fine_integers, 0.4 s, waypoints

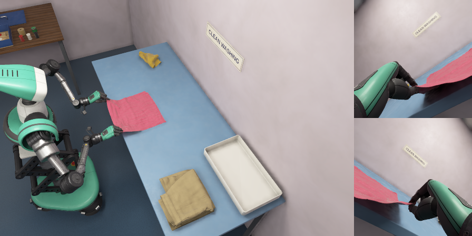R 498 -155 862, 80 1 -59, 59 0 80, 0, tips 13 41 122, 17 49 124, 6 45 63, -10 43 56, -22 42 51. L 496 166 861, 81 1 -59, -59 -1 -81, 0, tips 15 -38 126, 17 -51 125, 6 -45 63, -10 -42 56, -22 -42 51. Base. Camera 359 -1272 2320, 28 57 -77, 91 -42 2
49804,-15465,86181,16557,16672,8405,0,1322,4139,12243,1728,4937,12425,612,4468,6323,-995,4276,5554,-2194,4178,5056,49624,16571,86066,-16667,16464,-8353,0,1472,-3805,12567,1690,-5070,12544,640,-4487,6276,-970,-4195,5618,-2182,-4156,5104,0,0,0

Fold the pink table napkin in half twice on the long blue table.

51756,-15449,91096,17891,18040,6854,20,1957,6970,10811,2310,2079,10698,611,4416,6351,-1013,4234,5595,-2145,4179,5096,51631,16573,90982,-17994,17804,-6834,0,1968,-7822,10462,2387,-1589,10449,640,-4416,6327,-1024,-4254,5555,-2149,-4158,5099,13,0,-2
